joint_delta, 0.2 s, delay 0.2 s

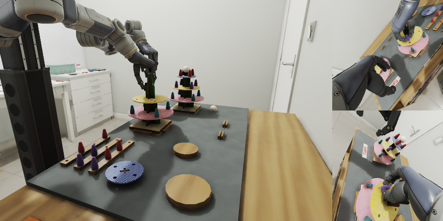R joints 4 99 -98 98 66 -56 40, 421 132 176, 15 -9 -98, 49 87 0, 11, tips 15 33 124, 24 59 126, 6 58 126, -10 40 64, -21 39 58. L joints 107 82 -72 130 93 -72 3, 335 309 220, 0 0 -100, -94 33 0, 52, tips 15 -13 125, 23 -80 126, 6 -81 126, -10 -40 66, -21 -39 60. Torso joints 561. Base. Camera 822 -595 326, -38 88 -30, 92 39 0

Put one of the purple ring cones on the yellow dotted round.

R495482487499475507512489t500502500i500498500m500499500r500500500l500500500 L500500500500500500500501t500500500i500500500m500500500r500500500l500500500 B500500500
